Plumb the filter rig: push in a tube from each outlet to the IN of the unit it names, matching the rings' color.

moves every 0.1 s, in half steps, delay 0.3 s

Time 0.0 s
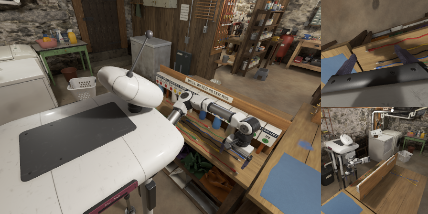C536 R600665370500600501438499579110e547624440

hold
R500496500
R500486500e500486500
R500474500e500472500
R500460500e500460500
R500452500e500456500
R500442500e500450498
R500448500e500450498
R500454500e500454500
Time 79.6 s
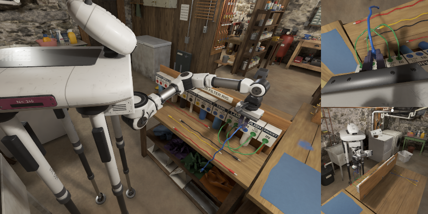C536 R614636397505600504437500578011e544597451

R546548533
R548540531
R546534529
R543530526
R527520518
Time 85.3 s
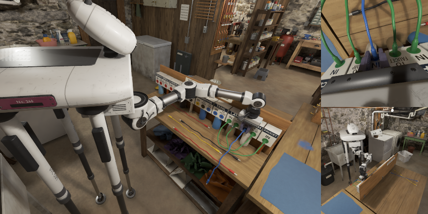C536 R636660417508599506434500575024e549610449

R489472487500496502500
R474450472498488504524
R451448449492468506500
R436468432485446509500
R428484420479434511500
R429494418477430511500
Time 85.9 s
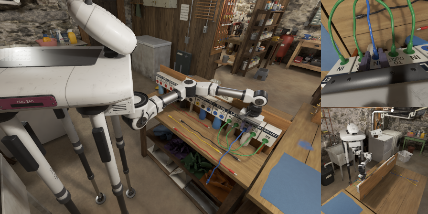C536 R633654413506600506430500571024e548607448

R429498418475428509500
R431498416476428507500
R433498416474428503500
R435498416474430499500e474522533
R435498418474430495500e472518532
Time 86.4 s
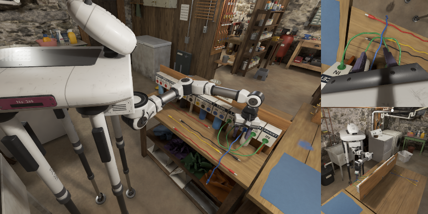C536 R615650393501599490402503521048e545607453

R437498418476430493500e474504527
R438498420476428491500
R440498422479428489500
R442500427481430485500
R444506431483430483500
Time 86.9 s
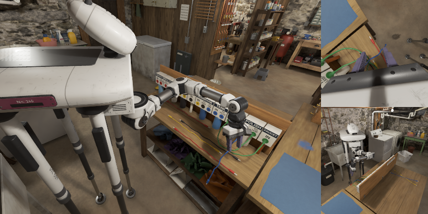C536 R599650372517595474408505460048e538610460

R451516439485430481500e528466462
R461528452489430481500e545472442
R470544464491430479500
R477554475493428478500
R485568487497428478500
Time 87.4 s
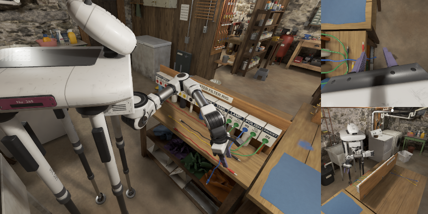C536 R587651357543588478444507417048e539602457

R492580498499430478500
R496592506503430478500e563532373
R497598512507430478500e552516357
R497598514511430479500e541504346
R495598514513430481500e529512347
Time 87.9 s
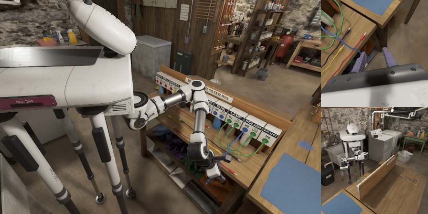C536 R581668351565575512509508401048e556602434

R493598514515430483500e518538357
R491598514517430485500e509560374
R491598516517436487500e502580398
R493600516517444489500
R497598520512458493500
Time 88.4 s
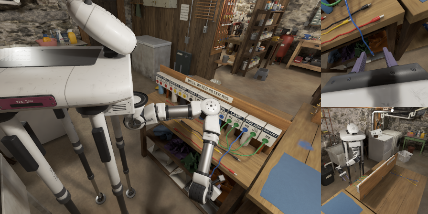C536 R581690354559561553560511421048e565607397

R501590522506474496500
R505576522502488500500
R507560518500496500500
R505536512
hold
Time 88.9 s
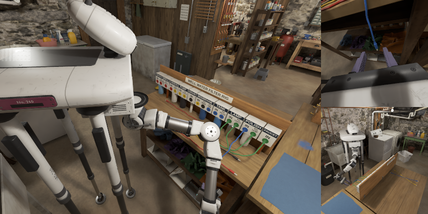C536 R580717359533548581589512456048e565629380

hold
hold
hold
R511502521498498498486
R522506541498498494500
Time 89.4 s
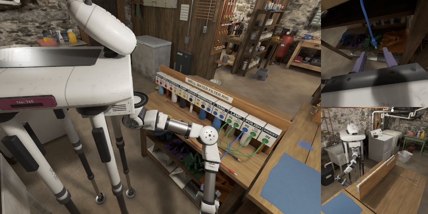C536 R581723361533548581590512457048e564634380

R525512554498496494500
R521516547
R518518541
R514518533500500498500
R507512518
